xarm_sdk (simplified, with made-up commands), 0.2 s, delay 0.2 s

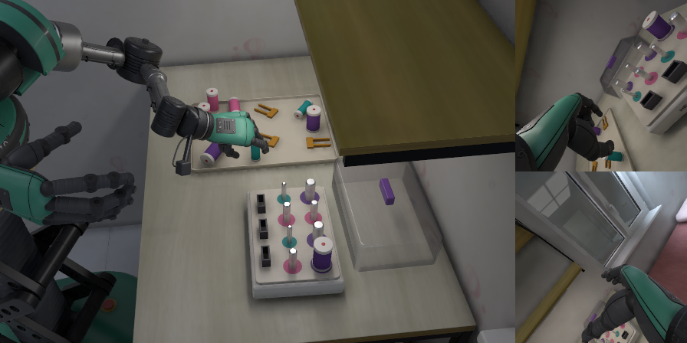R 466 -158 506, 51 84 -16, 84 -53 -10, 96, tips 15 -12 123, 21 106 124, 4 106 125, -13 107 122, -28 104 102. L 523 260 141, 14 45 -88, -95 -20 -25, 33, tips 15 -14 124, 16 -80 126, 6 -44 74, -10 -40 66, -22 -39 59. Base. Camera 790 -550 946, -21 67 -71, 96 27 -3
right.set_servo_cartesian([465.9, -157.5, 506.2, -147.7, -79.1, 26.0])
right.set_gripper_position(850)
right.move_thumb(14.9, -12.0, 123.1)
right.move_index(21.1, 105.6, 124.2)
right.move_middle(3.9, 106.3, 125.3)
right.move_ring(-12.6, 106.7, 121.6)
right.move_little(-28.1, 104.4, 102.2)
left.set_servo_cartesian([522.7, 260.1, 141.1, -164.3, 23.5, -71.6])
left.set_gripper_position(290)
left.move_thumb(15.3, -13.9, 124.2)
left.move_index(15.5, -79.9, 125.8)
left.move_middle(6.3, -43.5, 73.8)
left.move_ring(-9.7, -39.9, 65.9)
left.move_little(-21.5, -39.4, 59.1)
base.move(0.0, 0.0, 0.0)

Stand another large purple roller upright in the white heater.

right.set_servo_cartesian([465.8, -157.7, 506.1, -148.0, -79.1, 26.2])
left.set_servo_cartesian([435.2, 303.8, 112.5, -172.4, 41.6, -88.5])
left.set_gripper_position(292)
left.move_thumb(15.3, -14.0, 124.2)
left.move_index(15.6, -80.5, 125.8)
left.move_middle(6.3, -43.5, 73.9)
left.move_ring(-9.8, -39.9, 65.9)
left.move_little(-21.3, -39.4, 58.4)
base.move(0.0, -0.1, 0.0)
